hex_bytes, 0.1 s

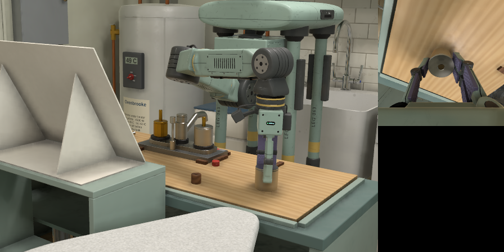R 184 359 1144, 0 100 0, 9 0 100, 50. Camera 412, 0 22 98, 100 -2 0

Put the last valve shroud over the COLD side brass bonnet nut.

80D80F7AD800800800A97
